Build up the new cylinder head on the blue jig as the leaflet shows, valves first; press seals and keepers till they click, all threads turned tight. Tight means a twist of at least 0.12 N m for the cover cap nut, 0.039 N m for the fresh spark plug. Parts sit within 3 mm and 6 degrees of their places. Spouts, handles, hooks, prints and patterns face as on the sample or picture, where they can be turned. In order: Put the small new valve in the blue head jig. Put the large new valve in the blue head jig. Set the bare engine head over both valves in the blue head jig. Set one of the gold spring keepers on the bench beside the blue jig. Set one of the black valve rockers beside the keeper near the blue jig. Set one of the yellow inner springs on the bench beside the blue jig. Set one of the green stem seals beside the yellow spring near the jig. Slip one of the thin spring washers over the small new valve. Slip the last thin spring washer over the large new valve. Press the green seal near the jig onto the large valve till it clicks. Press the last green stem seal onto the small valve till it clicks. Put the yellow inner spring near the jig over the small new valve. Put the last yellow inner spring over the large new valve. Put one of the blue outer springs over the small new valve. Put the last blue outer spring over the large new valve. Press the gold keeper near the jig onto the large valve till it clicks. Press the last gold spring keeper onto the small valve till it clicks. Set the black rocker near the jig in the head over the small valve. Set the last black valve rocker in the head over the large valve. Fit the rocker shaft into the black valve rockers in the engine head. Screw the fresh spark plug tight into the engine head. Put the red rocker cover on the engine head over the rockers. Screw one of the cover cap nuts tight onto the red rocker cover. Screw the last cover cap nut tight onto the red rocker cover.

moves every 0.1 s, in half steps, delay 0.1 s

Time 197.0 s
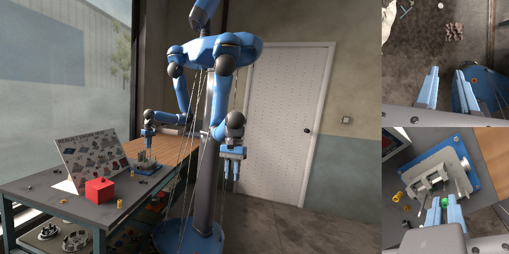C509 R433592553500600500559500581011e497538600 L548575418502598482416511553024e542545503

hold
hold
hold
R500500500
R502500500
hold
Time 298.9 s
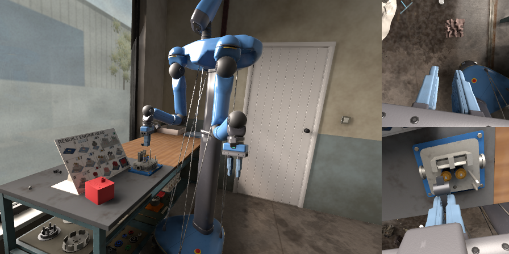C509 R433585546500600499531501595008e486543603 L552575427502598482415511552024e545545512

R490530533
R497524516
R500514506
hold
R500500500
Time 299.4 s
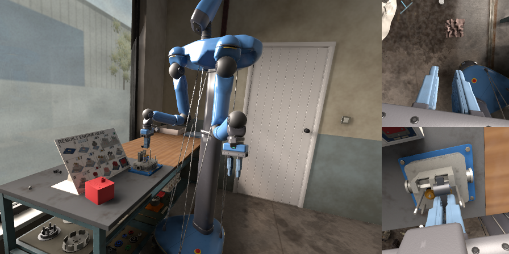C509 R431592554500600500531500595008e492541604 L552575427502598482415511552024e545545512

hold
R500500500
R500508500502498498500
R502518498
R502518498
R500514500
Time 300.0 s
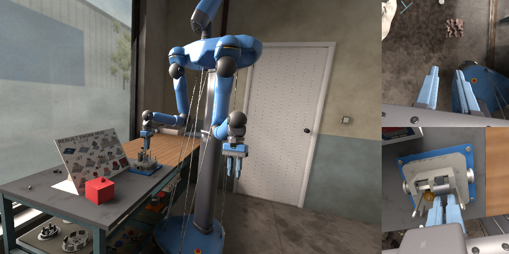C509 R431595554501600501530499595008e492541604 L552575427502598482415511552024e545545512

R500510500
R500506500
R500504500
hold
hold
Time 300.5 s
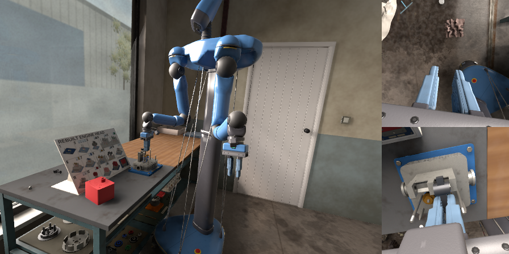C509 R431597554501600501530499595008e492541604 L552575427502598482415511552024e545545512

hold
R500510500
R500520500
R500520500
R500514500
hold
